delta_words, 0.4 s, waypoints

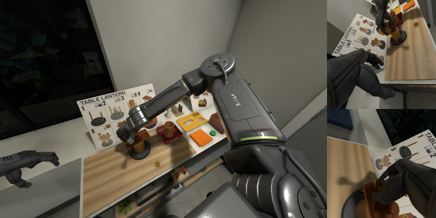R -176 455 306, 2 100 0, -95 2 32, 19, tips 12 17 104, 13 61 105, 5 37 61, -8 34 52, -18 33 47. L -392 385 139, 1 100 0, -49 0 -87, 60, tips 13 -3 105, 20 -76 105, 5 -76 105, -9 -34 55, -18 -33 50. Base. Camera 591, 0 64 77, 100 0 0

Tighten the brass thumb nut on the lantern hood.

R left 2 away 2 ccw 37 tipleft 1t500500500i500499500m500500501r500500503l500500502 L left 1 tipaway 0 open 1t500500500i500500500m500500499r500500499l500500500 B500500500
